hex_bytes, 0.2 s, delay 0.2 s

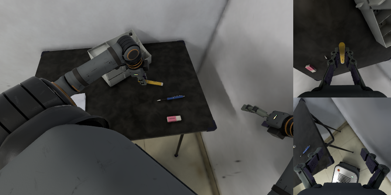R 428 560 254, -12 79 61, 81 43 -40, 106. L -14 571 445, 21 96 16, 7 -18 98, 15. Camera 1400, 0 86 52, 100 0 0

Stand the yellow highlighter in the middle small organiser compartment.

8008008008008008000018488E877773196C8F4FF9
